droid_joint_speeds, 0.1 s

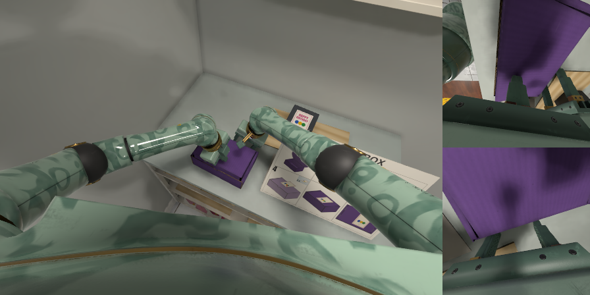R joints 49 -2 -71 31 76 -61 -112, 505 -26 73, 11 22 -97, 33 91 25, 68. L joints 38 22 -70 83 70 -75 -37, 403 44 117, 9 -31 -95, 92 -35 20, 0. Torso joints 572. Base. Head 8 60. Camera 82 10 753, 50 7 -86, 14 -99 0

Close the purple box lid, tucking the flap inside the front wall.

[0.00, 0.00, 0.00, 0.01, 0.00, 0.00, 0.00, 0.38, -0.04, -0.08, -0.02, -0.19, -0.07, 0.14, -0.13, 1.00, 0.000, 0.000, 0.000, 0.00, 0.00, 0.00]
